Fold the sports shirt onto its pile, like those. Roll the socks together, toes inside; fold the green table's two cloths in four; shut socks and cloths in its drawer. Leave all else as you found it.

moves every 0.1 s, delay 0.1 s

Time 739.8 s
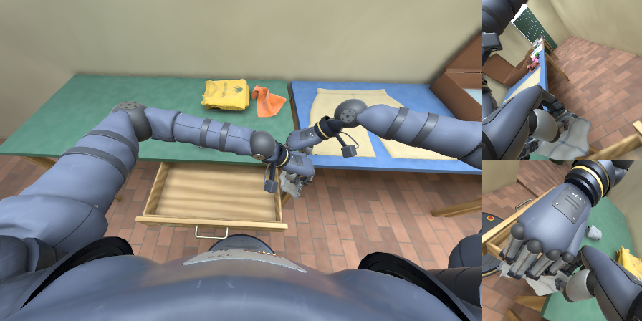C558 R550622328509600500401509505000t516543622i521558625m504558624r487554622l472557609e628553279 L549622305520598499402520505003t516458622i521440625m504440624r487444621l473442610e437569320 E503558

R510507483e507500487 L510507483500501498500
R510508484500500499500 L510508484500500497500
R507514488500500498500 L507514488500500498500
R503519493 L503519492500500499500
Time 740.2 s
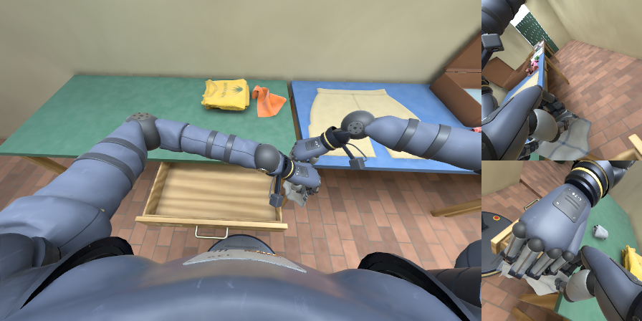C558 R555626321510600500401510506000t516543622i521558625m504558624r487554622l472557609e631553273 L553626298524597499403524505003t516458622i521440625m504440624r487444621l473442610e441576318 E503558

R501522496 L500521496
R501522497500500499500 L500522497500500499500
R501522496500500498500 L501522497
R500521496 L501522496
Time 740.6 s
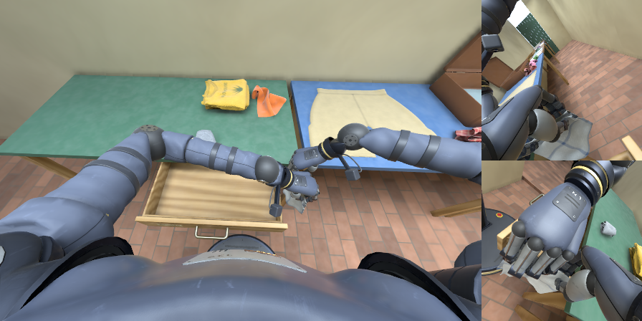C558 R556634318512599499401512505000t516543622i521558625m504558624r487554622l472557609e631556272 L554634295525597499403525505003t516458622i521440625m504440624r487444621l473442610e442583315 E503558

R501521496500500499500 L501522496
R501520496 L501521496500500499500
R500513498 L500512498
L499504499
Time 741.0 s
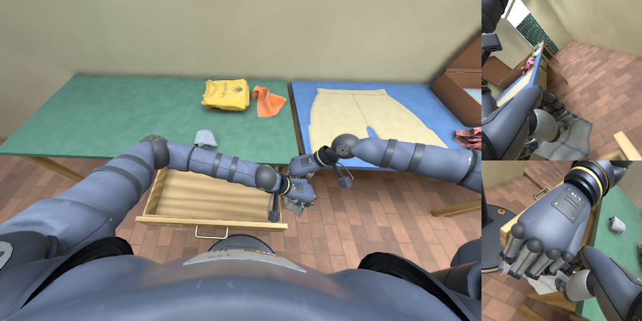C558 R556643316513599499401513505000t516543622i521558625m504558624r487554622l472557609e630559274 L555644294526597498404526505003t516458622i521440625m504440624r487444621l473442610e442590312 E503558

R500500500 L500500500
hold
hold
hold
